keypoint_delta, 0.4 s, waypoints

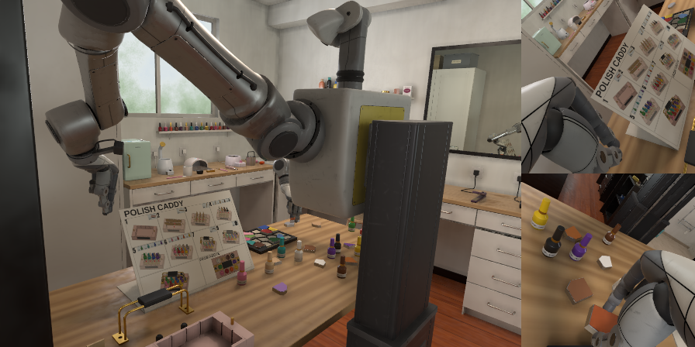R 161 466 1426, 0 100 -4, 33 -4 -94, 15, tips 15 28 134, 16 70 135, 7 49 67, -11 46 60. L -356 249 792, -1 100 3, 6 3 -100, 0, tips 17 -41 133, 20 -54 135, 7 -47 74, -11 -44 65. Base. Camera 579, 1 19 98, 100 -3 0

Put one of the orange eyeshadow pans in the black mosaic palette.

R477558532504499488504500522t499514496i502487496m500500500r500500500 L499500500501500500501500500t501496499i500497500m500500500r500500500 B500500500
